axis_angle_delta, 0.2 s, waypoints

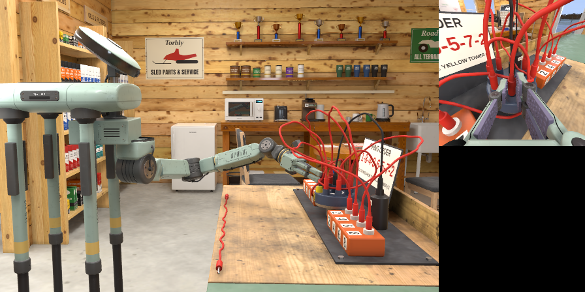R 880 38 143, 66 -68 -31, -72 -69 0, 15. Base. Camera 563 -1467 432, -3 99 -12, 100 3 0

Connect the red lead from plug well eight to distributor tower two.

position: 0.1 0.0 0.1; rotation: 0.10 -0.63 0.77 0.2; gripper: 3.0
